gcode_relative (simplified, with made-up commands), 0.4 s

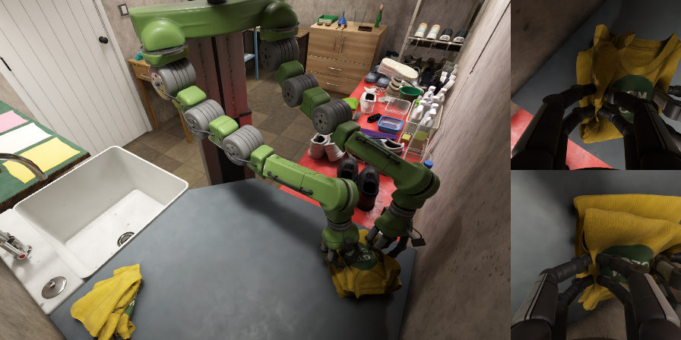R 704 58 924, 24 10 -97, 22 96 15, 0, tips 19 -9 144, 18 6 143, -18 7 143, -18 -9 144. L 742 169 926, 16 -23 -96, -28 -94 18, 1, tips 18 11 145, 18 -6 143, -18 -7 144, -18 9 144. Base. Camera 907 -294 1621, -66 29 -69, 45 89 -5

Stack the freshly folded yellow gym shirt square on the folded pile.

T1 G91 G1 X-2.0 Y-3.7 Z1.3 A-0.7 B0.2 C0.0 S0.0
T1 M100 (thumb) -0.7 -1.2 0.9
T1 M100 (index) 0.0 0.9 1.9
T1 M100 (middle) 0.0 1.0 1.1
T1 M100 (ring) 0.0 -0.5 1.9
T2 G91 G1 X1.8 Y4.1 Z2.2 A1.7 B-0.3 C-0.3 S0.0
T2 M100 (thumb) 0.0 0.9 1.1
T2 M100 (index) 0.0 -2.0 1.2
T2 M100 (middle) 0.0 -1.8 1.4
T2 M100 (ring) 0.0 1.5 2.1
